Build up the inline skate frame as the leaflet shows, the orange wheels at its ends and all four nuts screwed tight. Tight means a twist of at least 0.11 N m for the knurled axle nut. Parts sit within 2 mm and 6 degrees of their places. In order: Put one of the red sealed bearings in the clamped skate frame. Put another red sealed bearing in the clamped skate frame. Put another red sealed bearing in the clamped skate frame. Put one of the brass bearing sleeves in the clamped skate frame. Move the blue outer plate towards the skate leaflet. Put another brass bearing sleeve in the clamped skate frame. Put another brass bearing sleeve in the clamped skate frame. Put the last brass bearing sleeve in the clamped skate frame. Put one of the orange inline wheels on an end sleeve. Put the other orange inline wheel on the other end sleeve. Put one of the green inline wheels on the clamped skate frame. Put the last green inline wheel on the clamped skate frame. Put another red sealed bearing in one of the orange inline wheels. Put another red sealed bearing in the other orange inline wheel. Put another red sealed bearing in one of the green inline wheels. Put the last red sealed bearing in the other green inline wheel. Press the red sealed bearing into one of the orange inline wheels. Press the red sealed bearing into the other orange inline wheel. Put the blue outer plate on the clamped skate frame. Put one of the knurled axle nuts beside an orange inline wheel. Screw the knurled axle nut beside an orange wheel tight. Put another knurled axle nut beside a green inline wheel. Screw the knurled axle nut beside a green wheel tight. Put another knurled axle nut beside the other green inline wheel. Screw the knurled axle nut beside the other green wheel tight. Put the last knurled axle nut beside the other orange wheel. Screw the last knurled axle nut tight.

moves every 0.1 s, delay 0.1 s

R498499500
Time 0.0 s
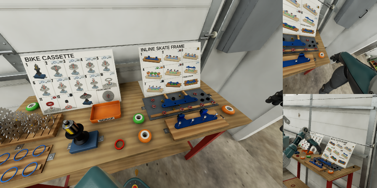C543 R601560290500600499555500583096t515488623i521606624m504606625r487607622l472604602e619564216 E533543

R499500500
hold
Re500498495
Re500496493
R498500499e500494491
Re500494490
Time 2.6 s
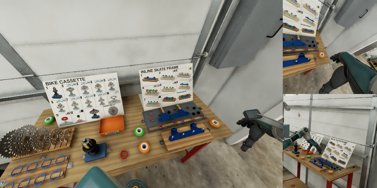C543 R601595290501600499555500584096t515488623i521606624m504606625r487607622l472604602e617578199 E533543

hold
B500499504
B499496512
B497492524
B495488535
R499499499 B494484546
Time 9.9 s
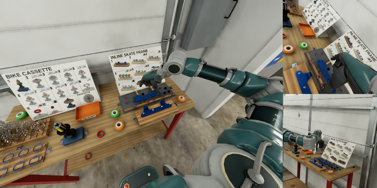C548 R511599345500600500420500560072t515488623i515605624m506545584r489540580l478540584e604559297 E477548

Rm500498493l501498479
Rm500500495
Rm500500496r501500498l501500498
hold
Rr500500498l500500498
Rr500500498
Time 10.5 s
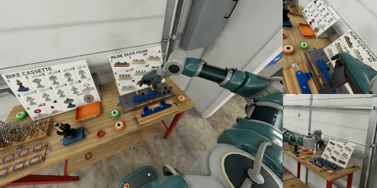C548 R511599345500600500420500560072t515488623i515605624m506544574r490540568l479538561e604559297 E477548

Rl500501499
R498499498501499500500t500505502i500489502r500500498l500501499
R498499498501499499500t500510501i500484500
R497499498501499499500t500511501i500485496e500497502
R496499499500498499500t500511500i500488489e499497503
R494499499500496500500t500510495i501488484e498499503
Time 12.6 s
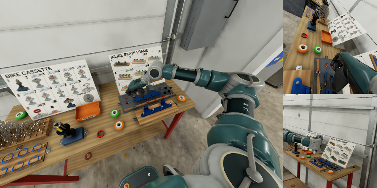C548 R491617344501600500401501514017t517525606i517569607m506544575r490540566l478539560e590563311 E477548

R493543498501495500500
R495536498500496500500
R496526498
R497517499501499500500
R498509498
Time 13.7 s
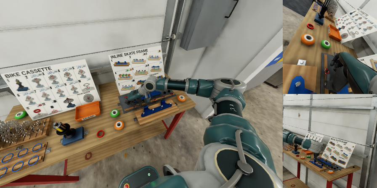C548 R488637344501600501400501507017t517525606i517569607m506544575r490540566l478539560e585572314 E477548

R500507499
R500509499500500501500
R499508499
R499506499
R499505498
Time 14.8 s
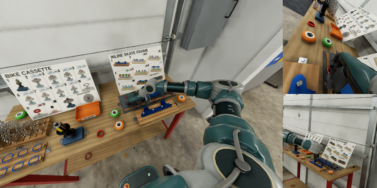C548 R488642344500600501400500507011t517528606i517566608m506544575r490540566l478539560e585574313 E477548

Ri500495500
Rt500501500i500495500
Rt500497500i500499500
Rt500500499i500498499m500500498r500500499l501500499
Rt500502498i500498498m500500497r500500497l501500497
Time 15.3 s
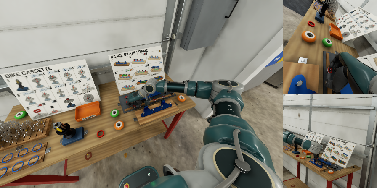C548 R488642344500600501400500507010t517528606i518563608m506544574r490540566l479539559e585574313 E477548

Rt501504499i501496498m500500497
Rm500500497r500500497l501500497
R500497499m500500497r500500497l500500497
R500492498m500500497r500500497
R503483495m500500497r500500497l500501498
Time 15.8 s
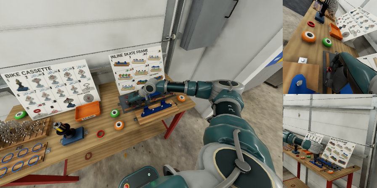C549 R489640344500600501400500507008t518530606i518562607m506544569r490540561l479539555e585573313 E477548

R508472489500498499500t499502499m500500497r500501498l500501498
R515467481500495500500e518483489
R523471471500492500500t499502498m500501498r499501499l500501499
R528481467500491500500
R526493468499491500500r500501499l500501499
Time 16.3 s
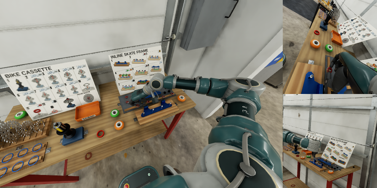C548 R498627333500600501400500497008t518530607i518562608m506545565r490541559l478541553e596566306 E477548

R520503476499493500500
R511508485499495499500
R505507492
hold
hold
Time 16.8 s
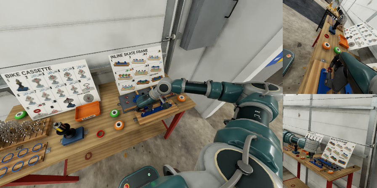C548 R504629326500600500401500489008t518530606i518562608m506545565r490542558l478541552e600566301 E477548

hold
R499501499
hold
R499503499
R499504499501500500500
R500505498
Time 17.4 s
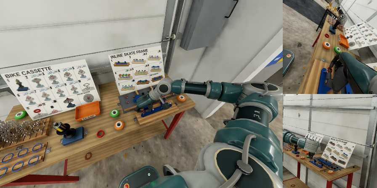C548 R504630326501600500401501490008t518530606i518562608m506545565r490542558l478541552e600566301 E477548

R499507498
R499511499
R499512499
R499513498
R499512498
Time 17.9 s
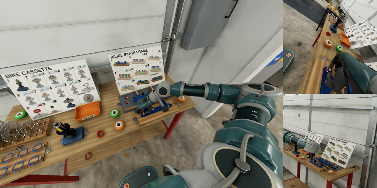C548 R504635326501600500401501490008t517530606i518562608m506545565r490542558l478541552e600567301 E477548

R499509498
R499505498
R499502499
hold
R499500499
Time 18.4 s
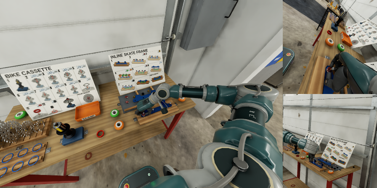C548 R504639326501600501401501489008t517530606i518562608m506545565r490542558l478541552e599569302 E477548

hold
Ri500497499
Rt500501500i500499500
Rt500499500i500501500
Rt500498500
Rt500497500i500503500
Rt500497500i500503500
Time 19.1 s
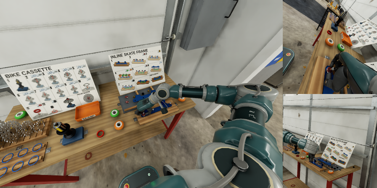C548 R504639326501600501401501489010t517529606i518563608m506545565r490542558l478541552e599569302 E477548

Rt499496500i499505500m500499502r500500502l500500502
Rm500499505r500500503l501498503
Rm500499507r500500504l501498503
Rm500500506r500500504l500499502
Rm500500504l500500502
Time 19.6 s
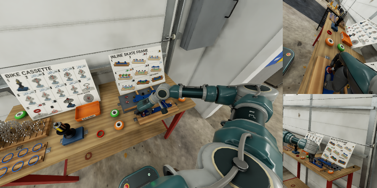C548 R504639326501600501401501489016t516524606i517569608m506543572r490541562l479539555e599569302 E477548

R500495498l500500502
R500490498r500500502
R499481499l500500502
R499476500
R501477504500501500500r500499501l500500502
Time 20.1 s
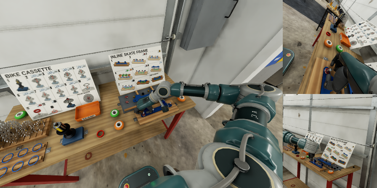C548 R504633326500600501401501490016t516524606i517569608m506543574r490541565l478539558e600568301 E477548

R503483510500502500500
R506492521500504500500
R509499531500506500500e499496502
R512508539500507500500
R513513543500508500500
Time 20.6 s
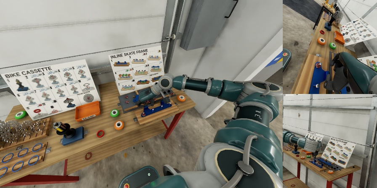C548 R507628337500600500400500496016t516524606i517569608m506543574r490540566l478539560e600565301 E477548

R512519538500507500500t501500500
R509520529501506500500
R506516517501504500500
R503510508
R501504503
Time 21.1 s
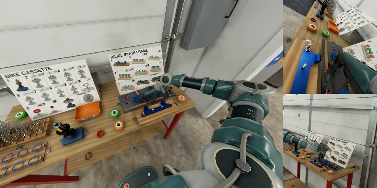C549 R512637353500600500400500507016t517524606i517569608m506543574r490540566l478539560e597568304 E477548

hold
R499500499
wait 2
R499502498500501499500
R499505499
R499506499
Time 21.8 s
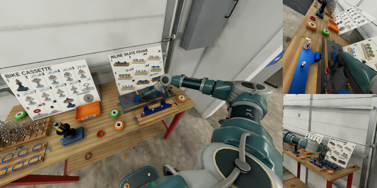C548 R513638353501600501400500507016t517524606i517569608m506543574r490540566l478539560e596569304 E477548

R499506499
R499505498
R499503499
R499501499
hold
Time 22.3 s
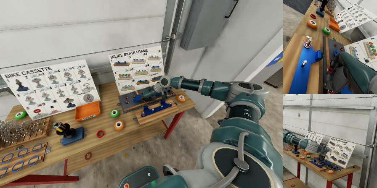C548 R512642353501600500400501507016t517524606i517569608m506543574r490540566l478539560e596570305 E477548

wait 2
Rt500505500i500495500
hold
Ri501495500
Rt500502500i501495500
Ri501495500
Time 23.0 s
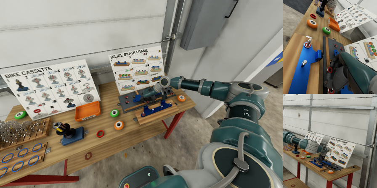C548 R512642353501600500400501507010t517529606i518564608m506543574r490540566l478539560e596570305 E477548

Rt500498499i500499499
R500500499t500501499i500498498m500500499r500500498l501500498
Rt500503499m500500497r500500497
Rt500504499i500497499l501500497
Ri501496499m500500497r500500497
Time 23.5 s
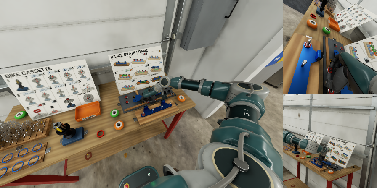C548 R512642354501600500400501508008t517530606i518562607m506543572r490540564l479539558e596570305 E477548

R499497498m500500497r500500497l500500498
R499494498m500500497l500500498
R502486497m500500497r499500497l500500498
R506477495
R513471490m500500497r500501498l500501498
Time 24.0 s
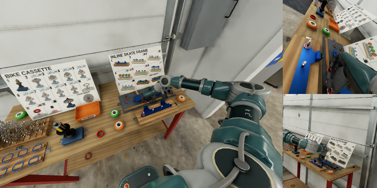C549 R513638353501600501400501508007t517530606i518562608m506544567r490540560l479540554e598568303 E477548

R522471484
R529476478
R534484475m500501499r499501499l500501499
R533494476
R528502480
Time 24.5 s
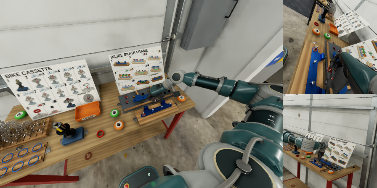C548 R527626344501600501400501508008t517530606i518562608m506544564r490542558l478541552e609561289 E477548

R519507486
R511508492
R504506495
hold
hold
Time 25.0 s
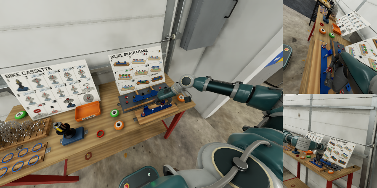C548 R534629339501600500400501508008t517530606i518562608m506544564r490542557l478541552e612559284 E477548

hold
R500500499
R499501499
R499502499
R499503499
R500505499
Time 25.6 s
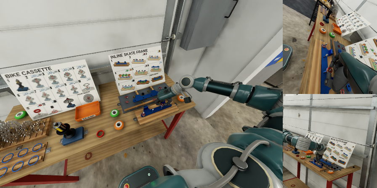C548 R534630339501600500400501508008t517530606i518562608m506544564r490542557l478541552e612559284 E477548

R500507499
R499511498
R499513498
R499513498
R499512499
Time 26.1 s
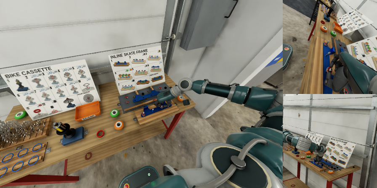C548 R534636339501600500400501508008t517530606i518562608m506544564r490542557l478541552e611560285 E477548

R499508499
R499505499
hold
hold
R499500498t501502499r500501500
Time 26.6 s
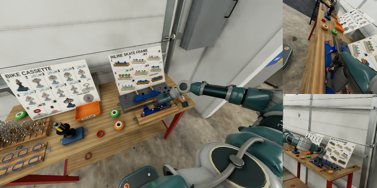C548 R534639339501600500400501507008t517530606i518562608m506544564r490542557l478541552e611561286 E477548

hold
Ri500497499
Rt500501500i500499500r500499500
Rt500499500i500501500
R499500499t500498500
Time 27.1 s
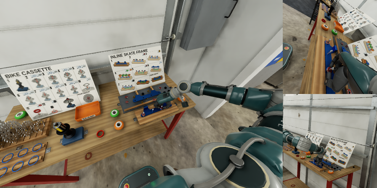C548 R534639339501600500400501507008t518530606i518563608m506544564r490542558l478541552e611561286 E477548

Rt500497500i500502499
Rt500497501i500503500
Rt499496500i499506500m500500502r500500501l500500501
Rm500499505r500500502l501498503
Rm500499507r500499506l501498503
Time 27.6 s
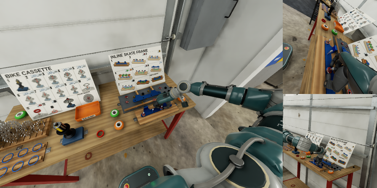C548 R534639339501600500400501507015t517525607i518568608m506544565r490541558l478541553e611561286 E477548

Rm500500506l500499502
Rm500500505r500500504l500500502
R499495499r500500502
R499490499i500499500r500500502l501500502
R500481498r500500502
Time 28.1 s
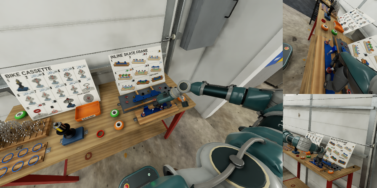C548 R534638339501600500400501508017t517524606i517570608m506543574r490540564l478539557e611561286 E477548

R500475499l500500502
R500476503500499500500l500500502
R502483510
R506492520500498500500
R508499530500497500500
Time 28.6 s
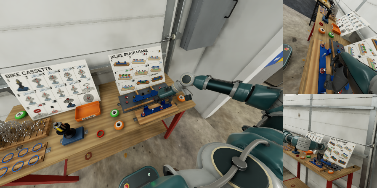C548 R535628342501600501400501506016t517524606i517569608m506543574r490541566l478539559e612559285 E477548

R510507539500496500500
R512514543500496500500e482510528
R511519538500496500500
R509519529
R505516517500498499500
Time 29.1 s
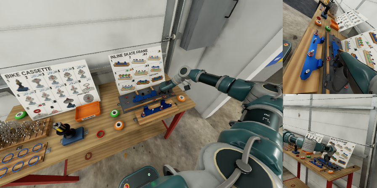C549 R542635363500600500400500499016t517524606i517569608m506543574r490541566l478539559e602565298 E477548

R503510508
R501504502
R500501499501500500500
R499499499
hold
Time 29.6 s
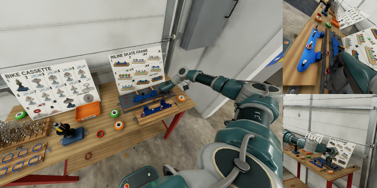C549 R542638365501600500400501498016t517524606i517569608m506543574r490541566l478539559e601567300 E477548

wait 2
R500502499
R500505499
R500507498
R499506498
R499505498
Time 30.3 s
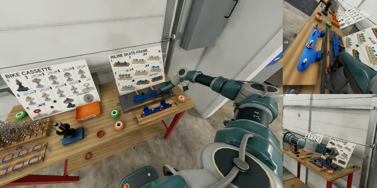C549 R543640365501600500400501498016t517524606i517569608m506543574r490541566l478539559e600567300 E477548

R499503499
hold
hold
hold
Rt501505500i500495500
hold
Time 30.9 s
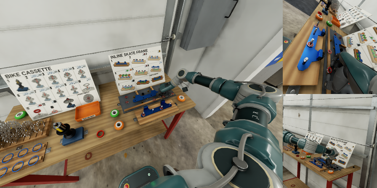C549 R542642365501600500400501498015t517525606i517567608m506543574r490541566l478539559e600568301 E477548

Ri501495500
Rt500502500i501495500
Rt500502500i501495500
Rt500499500i500499499
Rt500501498i500497497m500500498r500500497l501500498
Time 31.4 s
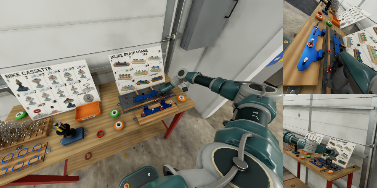C548 R542642366501600500400501498009t517529607i518562609m506543574r490541566l478539559e600568301 E477548

Rt500502498m500500497
Rt501504499i501496499m500500497r500500497l501500497
Rm500500497r500500497
R499497498m500500497l500500498
R499493498m500500497r500500497l500500498
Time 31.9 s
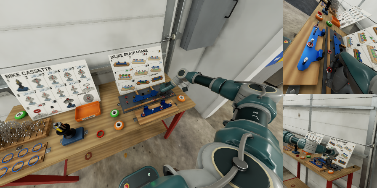C548 R542641365501600500400501498008t518530606i518562608m506544569r490540562l479539556e600568300 E477548

R501484495m500500497l500500498
R504473488
R507468477500501500500m500501498r500501498l500501498
R511470466
R513480462
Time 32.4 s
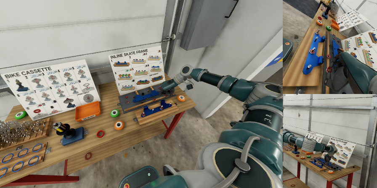C549 R545629357501600501400501499008t518530607i518562608m506544565r490541558l478540553e607562292 E477548

R512493464t499502498m500500499r500501499l500501499
R508502472
R504507483
R502506491
hold
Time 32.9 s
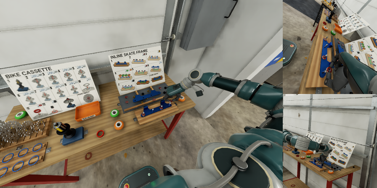C548 R549629345500600500400500499008t518530607i518562608m506544565r490542558l478541552e613558283 E477548

R500500498
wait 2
R499500499
R499501500
R499503500
R499504499
